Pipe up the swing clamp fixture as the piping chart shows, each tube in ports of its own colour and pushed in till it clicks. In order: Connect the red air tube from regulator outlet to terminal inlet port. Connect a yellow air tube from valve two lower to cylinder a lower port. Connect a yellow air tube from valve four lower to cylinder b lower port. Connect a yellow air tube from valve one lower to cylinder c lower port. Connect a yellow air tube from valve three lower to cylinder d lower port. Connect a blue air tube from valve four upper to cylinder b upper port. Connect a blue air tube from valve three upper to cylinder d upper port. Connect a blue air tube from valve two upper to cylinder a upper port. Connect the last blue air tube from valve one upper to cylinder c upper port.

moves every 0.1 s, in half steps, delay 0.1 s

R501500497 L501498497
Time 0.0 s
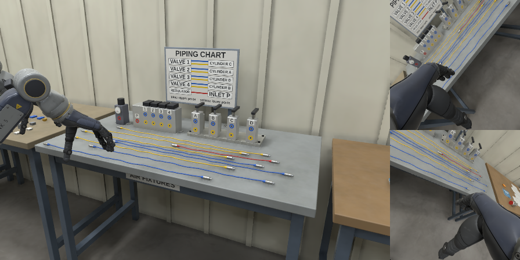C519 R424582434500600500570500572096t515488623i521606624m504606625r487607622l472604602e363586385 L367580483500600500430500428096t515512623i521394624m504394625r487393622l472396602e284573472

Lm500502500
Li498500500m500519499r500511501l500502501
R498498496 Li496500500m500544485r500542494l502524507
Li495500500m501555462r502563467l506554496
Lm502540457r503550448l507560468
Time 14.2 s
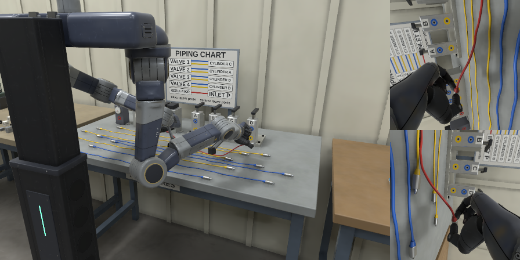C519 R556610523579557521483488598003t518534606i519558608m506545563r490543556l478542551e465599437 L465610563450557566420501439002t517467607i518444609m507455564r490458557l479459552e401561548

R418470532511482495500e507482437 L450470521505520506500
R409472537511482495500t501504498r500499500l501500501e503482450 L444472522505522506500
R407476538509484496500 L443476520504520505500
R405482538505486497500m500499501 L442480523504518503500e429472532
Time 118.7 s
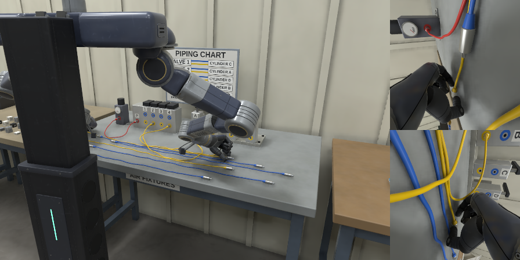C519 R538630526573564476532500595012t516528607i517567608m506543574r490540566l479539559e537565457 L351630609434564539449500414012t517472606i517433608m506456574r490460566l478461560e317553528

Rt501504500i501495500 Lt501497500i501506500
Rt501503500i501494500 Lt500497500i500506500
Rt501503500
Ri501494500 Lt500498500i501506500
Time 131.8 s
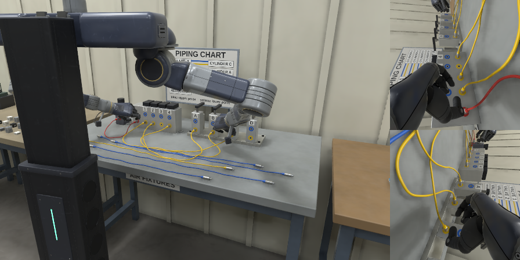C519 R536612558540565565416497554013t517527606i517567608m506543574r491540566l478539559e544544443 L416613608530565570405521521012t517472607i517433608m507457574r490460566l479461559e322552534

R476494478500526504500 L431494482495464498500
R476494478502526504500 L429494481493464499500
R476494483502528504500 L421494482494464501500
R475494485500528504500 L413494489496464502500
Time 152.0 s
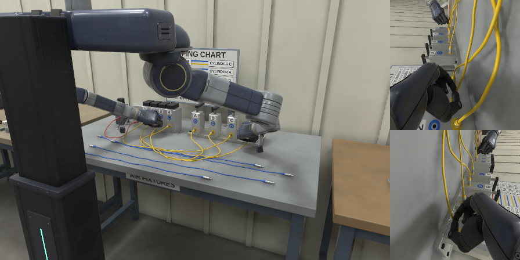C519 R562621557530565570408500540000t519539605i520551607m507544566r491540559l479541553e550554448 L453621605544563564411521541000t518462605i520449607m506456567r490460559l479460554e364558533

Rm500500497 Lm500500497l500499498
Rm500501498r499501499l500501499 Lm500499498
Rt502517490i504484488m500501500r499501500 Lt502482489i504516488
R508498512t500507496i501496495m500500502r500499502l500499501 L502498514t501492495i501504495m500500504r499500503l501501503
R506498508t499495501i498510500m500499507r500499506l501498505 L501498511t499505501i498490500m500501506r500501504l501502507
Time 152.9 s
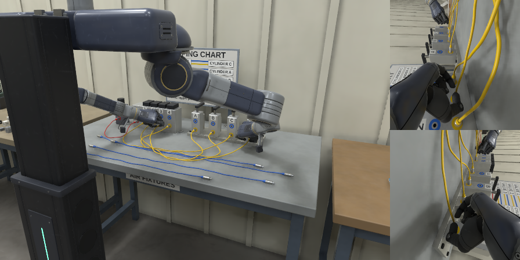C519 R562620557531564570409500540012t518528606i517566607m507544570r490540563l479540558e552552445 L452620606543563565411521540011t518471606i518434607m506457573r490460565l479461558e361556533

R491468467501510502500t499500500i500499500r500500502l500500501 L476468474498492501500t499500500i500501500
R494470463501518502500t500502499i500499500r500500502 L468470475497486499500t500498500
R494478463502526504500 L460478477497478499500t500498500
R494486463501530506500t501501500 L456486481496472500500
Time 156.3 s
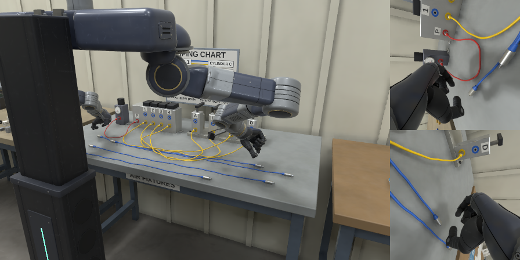C519 R563617506555580475542500591012t517528606i517566608m507544574r490540566l479539560e557542430 L379617589450580533445500416012t517472607i517434607m506457574r490460566l479461559e328546511

hold
R501512497497502493500 L496510497503498507500
R504524498494502487500e493514532 L496524497509496514500
R503538501492502479500e488524545 L498538496511494519500
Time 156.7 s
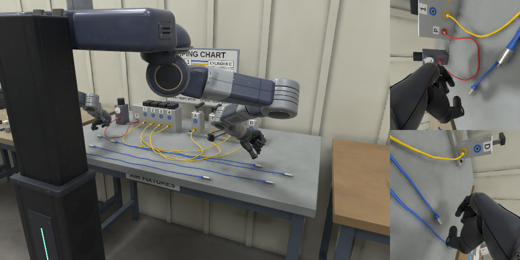C519 R564620506558577472543500590012t517528606i517566608m507544574r490540566l479539560e556544434 L379620588446576535446500416012t517472607i517434607m506457574r490460566l479461559e330549511

R503544501491502476500 L498546496513492523500
R501540502491500480500 L498540496512494521500
R504526503493496486500 L497528493509494514500
R503514507497490493500 L493514486505490506500
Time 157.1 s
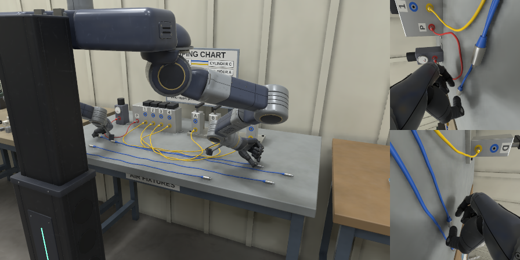C519 R565628507569565468542500591012t517528606i517566608m507544574r490540566l479539560e553550442 L378628588434565537451500413012t517472607i517434607m506457574r490460566l479461559e336558513

R505506511499486498500 L493506481501486502500e511512504
R505504511500486500500 L494502483500486500500
R504506509502490499500 L496506487500490500500
R503506505502494499500 L497506493500494500500
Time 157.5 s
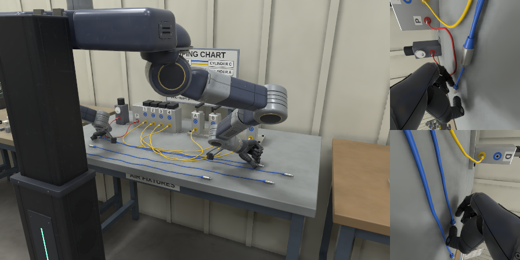C519 R566629510572564474534500594012t517528606i517566608m507544574r490540566l479539560e553550442 L376629585430564531459500409012t517472607i517434607m507457574r490460566l479461559e337561513

R500506500 L499506498
hold
hold
Rt501503500i500496500 Lt501497500i500504500
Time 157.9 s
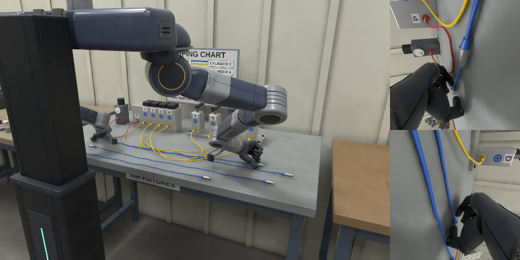C519 R566630510573564475533499594012t517528606i517566608m507544574r490540566l479539560e553550442 L376630585430564530460500408012t516472606i517434607m507457574r490460566l479461559e338562513

Rt501504500i501495500 Lt501496500
Li500505500
Rt501503500i501495500 Lt501497500i501505500
Ri500495500
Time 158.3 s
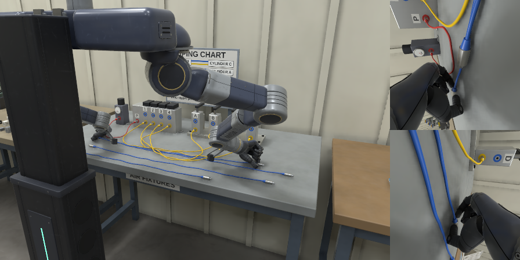C519 R567630510573564475533499594006t517532606i518562608m507544574r490540566l479539560e553550442 L376630585430564531460500408006t517468606i518438608m507457574r490460566l479461559e338562513

Rt500502500i500495500 Lt501498500i501505500
Rt500502500i500495500 Lt500498500i500505500
Ri500495500 L498502496t500497500i500505500
Rt501501499i501497499m500500499l500500499 Lt500500499i500501499
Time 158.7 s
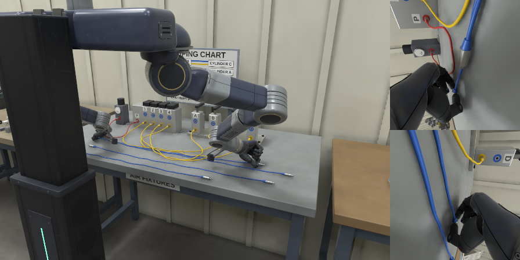C519 R567630510573564475533499594003t517533606i518558608m507544574r490540566l479539560e553550442 L376630585430564531460500408002t517467607i518442608m507457574r490460566l479461559e338562513

Rt501505497i501495497m500500497r500500497l500500497 Lt501496497i501504497m500500498r500500498l500500498
R500504496t501508496i502492495l501500497 Lt502493495i502507495m500500497r500500497
Rm500500497r500500497 Lt501492496i501508496m500500497l501500497
R498502496t501509496i502491495m500500497r500500497l501501498 Lt501492497i502509496m500500497r500500497
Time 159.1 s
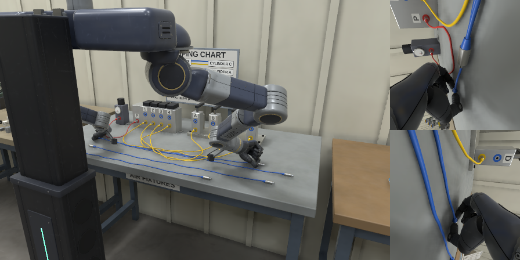C519 R567630510573564475533499594002t518534606i519558607m507544571r490540563l479539557e553550442 L376630585430564531460500408001t518466605i519442607m507457571r490460563l479461557e338562513

R498498496m500500497l500500498 L501496497m500500497r500500497l501499497
R496492497m500500497r500500497l500500498 L501490497m500500497
R496478500m500500497r500500497l500500498 L503478496t501491496i501509495m500500497r500500497l500500498
R494466501t501506498i500493497m500500497l500501498e506478504 L505466496t501494498i500507497m500500497l500500498
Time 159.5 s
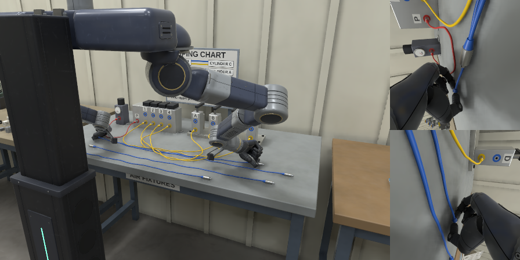C519 R566628510572564475533499594002t518534606i520558608m507544567r490540560l479540554e553549441 L377628584430564531460500408001t518466606i520443608m507457567r491460560l479460554e337561513

R491464500t500503499i499496498m500500497r500501497l500501498 L506462495t500496499i499504498m500500497r499499497l500500498
R489468501m500500497l500501498 L506468495
R494482501i501496498m500501498 L505482496m500499498l500499499
Rr499502499l500501499 Lr500498499
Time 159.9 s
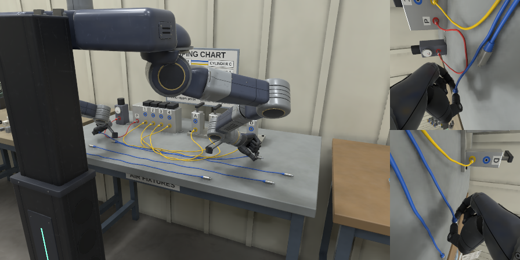C519 R565621511572564475533499594002t518534606i518558608m507544564r490541557l478541552e554545442 L378621584430564530460500408002t517466607i518442608m507456564r490459557l479460552e336559513

hold
hold
R496492500500496500500 L504492500500504500500
R490484502501492497500 L513484500502510499500
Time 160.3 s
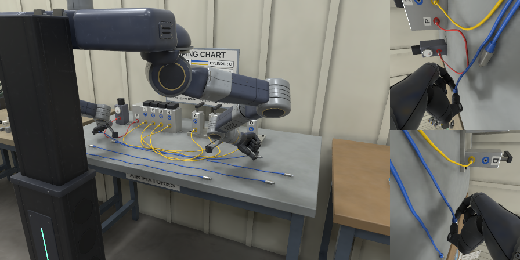C519 R564621511573564476532500595002t518534606i519558608m507545563r490543556l478542551e555545442 L378621584430564531459500409002t517466607i518442608m507456563r490458557l479459552e336558514

R484474508504486494500 L523474502502516499500e494480507
R477466513506478493500 L533466504501522497500e492470511
R472458520506472493500 L544458508502530495500e488464508
R468454522507468492500 L550452507502534495500e487462506
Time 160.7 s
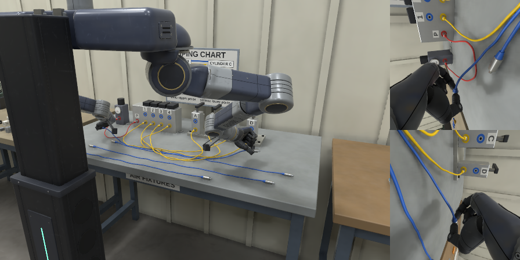C519 R560614515578561490517495599002t518534606i519558608m507545563r490543556l478542551e556540441 L386614586438565543444502417002t517466607i518442608m507456563r490458557l479459552e334553515

R462454523507466492500 L553454504502536495500e487462506
R456458523507466492500t501504498i501495498 L557458499502538495500e493464508
R449462527506464493500 L562462490502538495500e494468507
R444466527506464495500 L566466484502536495500t501496498i501505497m500499500l500499500e496474506
